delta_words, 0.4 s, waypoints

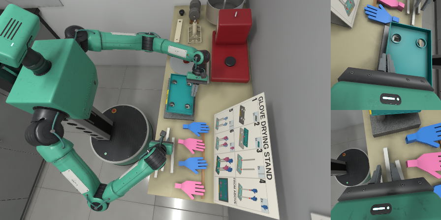R -118 891 213, 9 81 58, 99 0 -15, 27. L 49 872 470, -21 78 -59, -98 -18 12, 2. Base. Camera 1739, -12 91 40, 99 13 0

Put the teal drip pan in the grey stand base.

R left 1 up 1 near 1 tipaway 0 L left 4 down 6 tipright 3 close 2 B500500500
